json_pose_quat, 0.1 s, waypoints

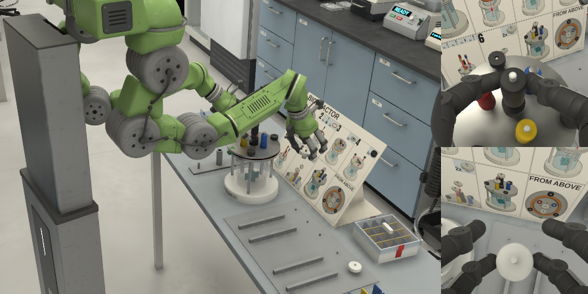R 579 -217 233, 42 3 -91, 6 -100 0, 50, tips 19 -33 147, 18 33 147, -18 23 148, -18 -24 148. L 517 -12 242, 64 -39 -67, -53 -84 -2, 16, tips 19 14 146, 18 -18 147, -18 -64 147, -18 64 147. Base. Camera -481 -1223 1033, 51 71 -49, 82 -57 3
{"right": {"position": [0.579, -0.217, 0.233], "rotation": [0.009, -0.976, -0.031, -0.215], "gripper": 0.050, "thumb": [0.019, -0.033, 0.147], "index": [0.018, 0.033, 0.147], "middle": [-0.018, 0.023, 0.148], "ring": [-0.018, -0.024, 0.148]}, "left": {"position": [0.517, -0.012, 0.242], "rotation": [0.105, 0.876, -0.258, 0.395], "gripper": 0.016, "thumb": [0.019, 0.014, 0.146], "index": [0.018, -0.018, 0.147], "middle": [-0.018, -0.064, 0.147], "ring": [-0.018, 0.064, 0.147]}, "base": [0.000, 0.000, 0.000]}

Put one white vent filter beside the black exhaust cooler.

{"right": {"position": [0.580, -0.218, 0.233], "rotation": [0.006, -0.975, -0.030, -0.218], "index": [0.018, 0.034, 0.146], "middle": [-0.018, 0.012, 0.145], "ring": [-0.018, -0.012, 0.145]}, "left": {"position": [0.517, -0.012, 0.228], "rotation": [0.109, 0.876, -0.257, 0.393], "gripper": 0.001, "thumb": [0.019, -0.019, 0.125], "index": [0.018, 0.031, 0.113]}}
